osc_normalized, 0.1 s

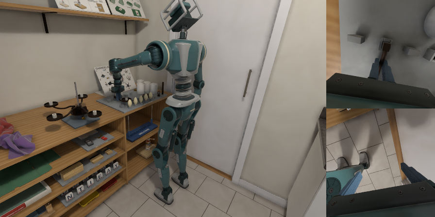R 83 -329 482, 0 0 -100, 0 -100 0, 110. L 543 184 836, 0 0 -100, 8 -100 0, 10. Base. Camera -727 1040 1421, 60 -69 -41, -74 -67 5

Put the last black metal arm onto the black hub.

[0.000, 0.000, 0.000, 0.000, 0.000, 0.000, -1.00, 0.000, 0.000, 0.043, 0.000, 0.000, 0.000, 1.00, 0.000, 0.000, 0.000]
